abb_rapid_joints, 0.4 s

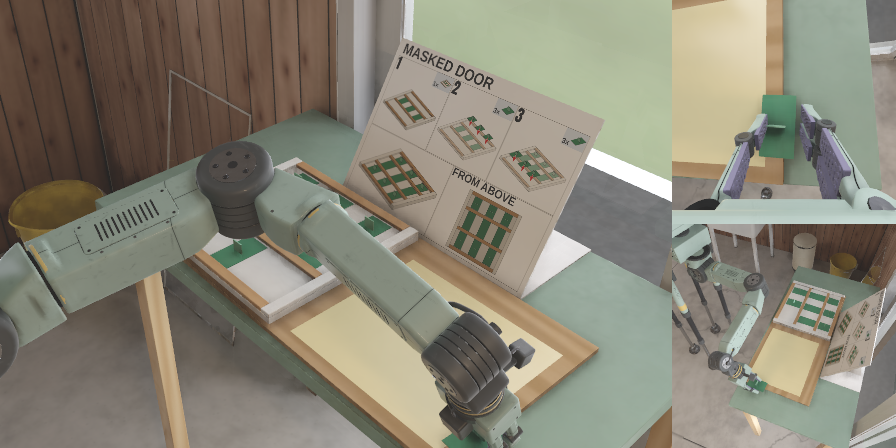R joints -6 103 98 87 102 92 -91, 773 -289 34, 39 23 -89, 21 -97 -15, 42. Torso joints 618. Camera 273 -821 854, 39 72 -58, 88 -48 -1
MoveAbsJ [-6.0,102.7,98.0,87.5,101.9,92.2,-90.9], vmax, fine, tool0;
g_MoveTo 41.7;
Set_torso [618.3];

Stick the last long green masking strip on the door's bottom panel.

MoveAbsJ [-5.9,102.6,98.0,87.2,101.9,92.2,-90.8], vmax, fine, tool0;
g_MoveTo 41.4;
